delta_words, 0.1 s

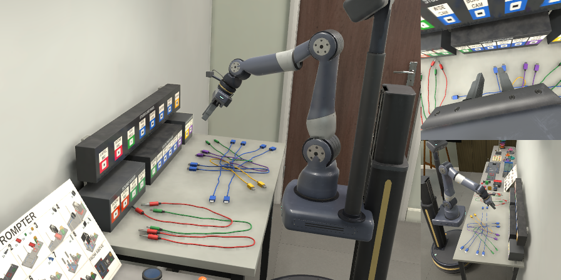R -1 525 1734, -56 83 2, 4 0 100, 34. Base. Camera 758, 1 34 94, 100 -3 0

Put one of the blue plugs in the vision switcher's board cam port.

R left 4 down 52 away 13 cw 3
